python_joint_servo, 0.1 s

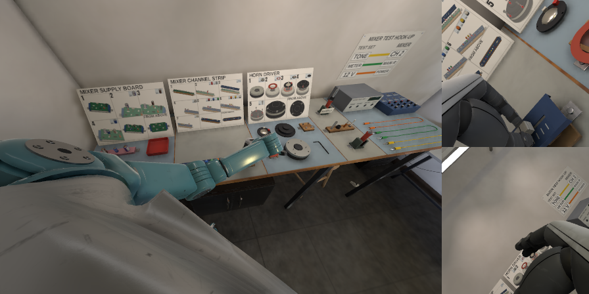R joints 9 44 20 106 121 -59 37, 438 -300 449, 0 100 10, 100 0 2, 96, tips 15 -12 123, 21 106 124, 4 106 125. L joints 35 -1 -29 68 -24 -95 66, 524 189 59, -15 13 -98, -69 -72 1, 3, tips 16 -34 125, 16 -59 126, 6 -45 63. Torso joints 428. Base. Head 35 50. Camera 96 44 640, 53 37 -77, 57 -82 0
right.servo_j([0.165, 0.766, 0.352, 1.847, 2.116, -1.026, 0.638])
right.gripper.move(0.096)
right.move_thumb(0.015, -0.012, 0.123)
right.move_index(0.021, 0.106, 0.124)
right.move_middle(0.004, 0.106, 0.125)
left.servo_j([0.616, -0.017, -0.515, 1.184, -0.412, -1.660, 1.151])
left.gripper.move(0.003)
left.move_thumb(0.016, -0.034, 0.125)
left.move_index(0.016, -0.059, 0.126)
left.move_middle(0.006, -0.045, 0.063)
torso.move(0.428)
base.move(0.000, 0.000, 0.000)
head.move(0.611, 0.872)

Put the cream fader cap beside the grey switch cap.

left.servo_j([0.616, -0.017, -0.515, 1.188, -0.412, -1.664, 1.150])
left.gripper.move(0.005)
left.move_thumb(0.016, -0.032, 0.125)
left.move_index(0.016, -0.061, 0.126)
head.move(0.612, 0.872)
